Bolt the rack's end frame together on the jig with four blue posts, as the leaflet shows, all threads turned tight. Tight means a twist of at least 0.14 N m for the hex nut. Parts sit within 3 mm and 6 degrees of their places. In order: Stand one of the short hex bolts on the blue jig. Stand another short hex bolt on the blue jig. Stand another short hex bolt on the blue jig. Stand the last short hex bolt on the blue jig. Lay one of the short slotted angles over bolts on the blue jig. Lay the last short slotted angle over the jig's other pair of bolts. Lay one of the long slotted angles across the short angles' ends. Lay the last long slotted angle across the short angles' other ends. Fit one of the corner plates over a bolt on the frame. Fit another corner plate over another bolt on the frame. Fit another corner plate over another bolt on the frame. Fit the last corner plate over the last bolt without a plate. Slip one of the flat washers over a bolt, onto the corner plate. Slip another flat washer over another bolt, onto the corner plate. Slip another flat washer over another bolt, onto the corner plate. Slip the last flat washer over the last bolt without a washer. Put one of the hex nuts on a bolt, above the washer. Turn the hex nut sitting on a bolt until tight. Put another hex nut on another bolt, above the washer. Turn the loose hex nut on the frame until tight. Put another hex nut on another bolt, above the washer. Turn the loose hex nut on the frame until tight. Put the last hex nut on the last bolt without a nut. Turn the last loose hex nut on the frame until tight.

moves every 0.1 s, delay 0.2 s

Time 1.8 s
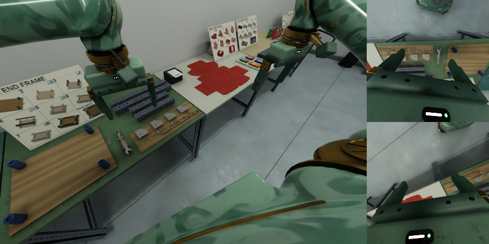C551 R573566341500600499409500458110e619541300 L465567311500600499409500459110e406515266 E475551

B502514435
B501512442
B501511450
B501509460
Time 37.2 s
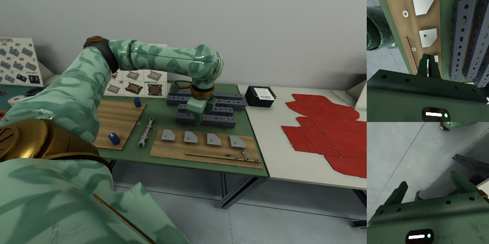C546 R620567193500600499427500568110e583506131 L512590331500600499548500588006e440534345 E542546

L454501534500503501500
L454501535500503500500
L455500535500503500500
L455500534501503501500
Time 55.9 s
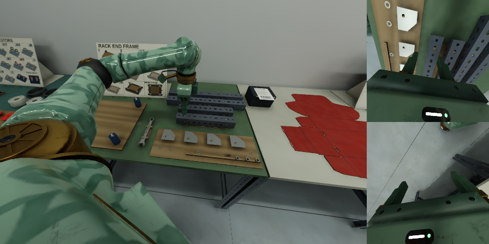C546 R620567193500600499427501568110e583506131 L505590352499600499516501599049e431546343 E542546

L539517505501498499500
L523521504
L508520502
L500512501
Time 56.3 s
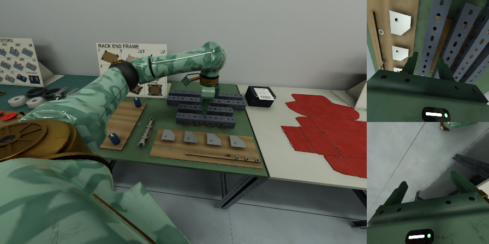C546 R620567193500600499427501568110e583506131 L524595354499600499513501599049e452549346 E542546

L499504501
hold
hold
L499500500
hold
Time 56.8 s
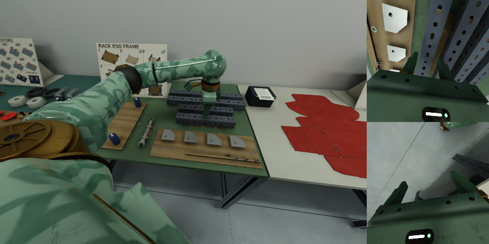C546 R620567193500600499427500568110e583506131 L525599355500600500513500599049e454552346 E542546

hold
hold
L501507500
L502515499
L502519499
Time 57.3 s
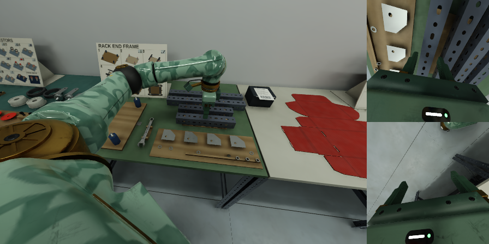C546 R620567193500600499427500568110e583506131 L525599355500600500513500599049e453552346 E542546

L501518500
L500515500
L500511499
hold
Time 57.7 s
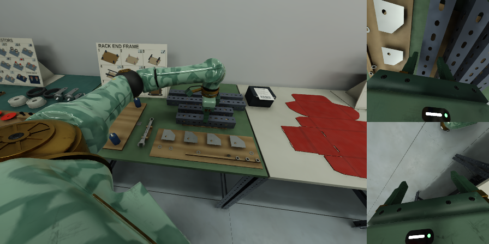C546 R620567193500600499427500568110e583506131 L526606355500600500513500599049e454556345 E542546

hold
L499499500
L499500500
L500500500500500500460
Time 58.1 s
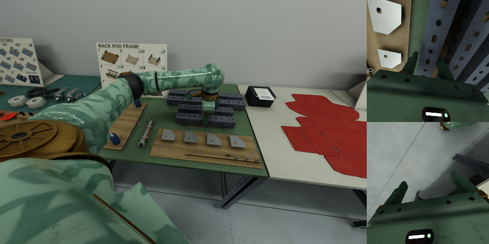C546 R620567193500600499427500568110e583506131 L526609354500600500513500599049e454558345 E542546

L500500500500500500460
L500499500500500500461
hold
hold
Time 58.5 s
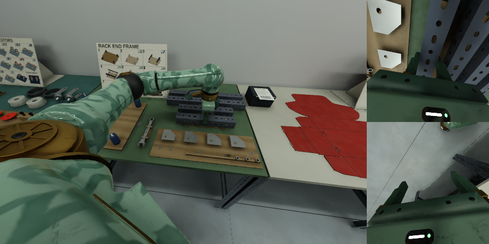C546 R620567193500600499427500568110e583506131 L526610354500600500513500599039e454558345 E542546

hold
L500489499
L499476499
L499461500
L494454500500501500500
L478461501500504500500
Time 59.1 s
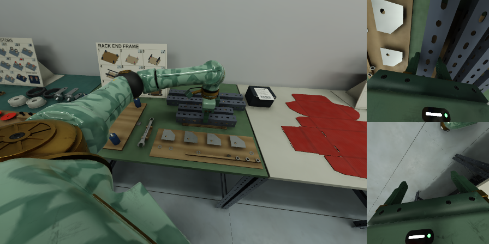C546 R620567193500600499427500568110e583506131 L526605354500600500513500599040e454555345 E542546

L459475503500507500500
L446488504500509501500
L442495504500511501500
L441498504500512501500
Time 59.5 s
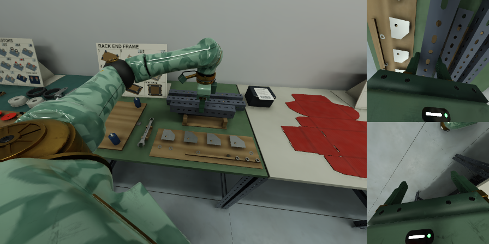C546 R620567193500600499427500568110e583506131 L517591355500600500518500598040e446547346 E542546

L440499504499513501500
L440499504499515501500
L439499504500516501500
L440499504500516501500
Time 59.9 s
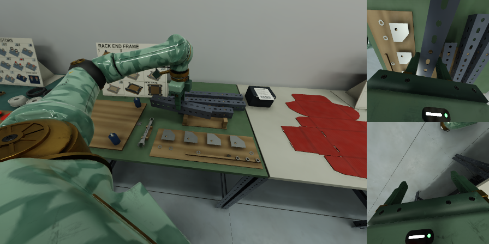C546 R620567193500600499427500568110e583506131 L494590357500600501535499594040e424546341 E542546

L440498504500517501500
L440499504500518501500
L439499504500518501500
L439499503500518501500
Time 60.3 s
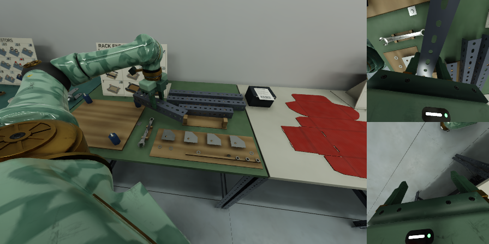C546 R620567193500600499427500568110e583506131 L469590359500600500556500583040e403543329 E542546

L441498503500518500500
L441498504500519500500e475495464
L441498504500519501500
L442499504500519501500
